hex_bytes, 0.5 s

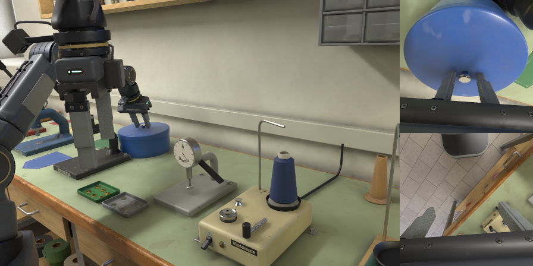R -150 146 458, 0 100 0, -6 0 100, 110. L -241 342 1284, 14 91 40, -94 0 34, 37. Camera 1307, -2 29 96, 100 5 0

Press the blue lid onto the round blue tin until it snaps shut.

8007F880080080080100070A7F159080280980D4BE
